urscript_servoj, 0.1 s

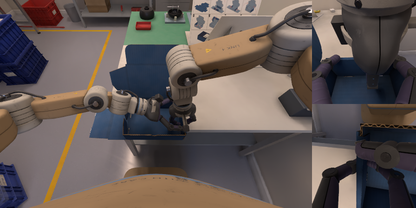R joints 96 -1 -110 96 -79 3 97, 329 -109 835, -1 -16 -99, 0 99 -16, 4, tips 0 -9 144, 0 12 144. L joints 58 23 -87 96 -20 5 143, 342 -97 888, 0 -93 -36, -100 0 0, 96, tips 0 57 146, 0 -55 146. Torso joints 480. Base. Head 0 56. Camera 92 1 1337, 56 0 -83, 0 -100 0
servoj([1.6710, -0.0153, -1.9177, 1.6835, -1.3782, 0.0583, 1.6849]) # right
rq_move(246) # right
set_thumb([0.000, -0.009, 0.144]) # right
set_index([0.000, 0.012, 0.144]) # right
servoj([1.0142, 0.3979, -1.5234, 1.6747, -0.3521, 0.0846, 2.5033]) # left
rq_move(61) # left
set_thumb([0.000, 0.057, 0.146]) # left
set_index([0.000, -0.055, 0.146]) # left
set_torso([0.480])
set_base([0.000, 0.000, 0.0000])
set_head([-0.0001, 0.9789])

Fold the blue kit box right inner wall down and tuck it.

servoj([1.6877, -0.0243, -1.9397, 1.6840, -1.3535, 0.0748, 1.6915]) # right
rq_move(255) # right
set_thumb([0.000, -0.006, 0.143]) # right
set_index([0.000, 0.009, 0.144]) # right
servoj([1.0127, 0.4054, -1.5298, 1.6739, -0.3628, 0.0801, 2.5023]) # left
rq_move(60) # left
set_index([0.000, -0.056, 0.147]) # left
set_torso([0.478])
set_base([0.000, 0.000, 0.0001])
set_head([0.0022, 0.9781])
